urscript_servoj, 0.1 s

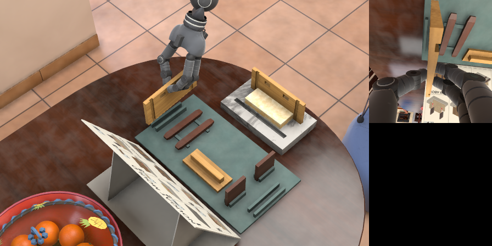R joints 106 33 -119 97 -43 -11 39, 955 -111 166, 50 21 -84, -40 92 -1, 6, tips 0 -16 176, 15 13 178, -15 13 178. Torso joints 663. Camera 1317 983 1469, -21 -58 -79, -92 39 -5
servoj([1.8488, 0.5725, -2.0811, 1.6915, -0.7554, -0.1901, 0.6850])
rq_move(245)
set_thumb([0.000, -0.016, 0.176])
set_index([0.015, 0.013, 0.178])
set_middle([-0.015, 0.013, 0.178])
set_torso([0.663])

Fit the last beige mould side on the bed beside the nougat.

servoj([1.8656, 0.5985, -2.0868, 1.7271, -0.7150, -0.1173, 0.5488])
rq_move(255)
set_thumb([0.000, 0.004, 0.167])
set_index([0.015, -0.001, 0.171])
set_middle([-0.015, -0.003, 0.171])
set_torso([0.662])
